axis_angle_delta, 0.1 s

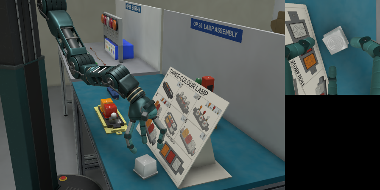R 606 -356 104, 16 -13 -98, -98 12 -18, 78, tips 0 -47 152, 41 24 152, -41 24 152. Base. Camera 838 -1210 608, -26 90 -35, 96 28 1

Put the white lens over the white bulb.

position: 0.1 0.0 -0.1; gripper: 7.8; thumb: 0.0 0.0 0.0; index: 0.0 0.0 0.0; middle: -0.1 0.0 0.0
base: -0.1 0.0 0.0
